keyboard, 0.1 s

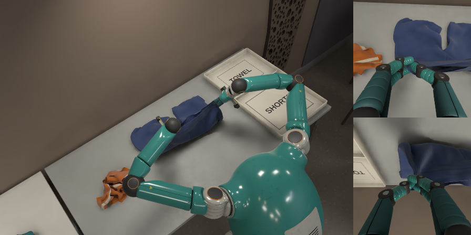R 124 1362 1213, -35 86 36, -72 -1 -69, 0, tips 0 -2 145, 12 -2 144, -12 8 149. L -166 1367 1010, -28 87 41, 82 -1 58, 0, tips 0 3 142, 12 -5 145, -12 -7 145. Base. Camera 2367, -6 77 63, 100 7 0

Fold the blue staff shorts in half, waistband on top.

R> d6 f10 s8 k1 l1 L> d5 f10 s7 k1 l1
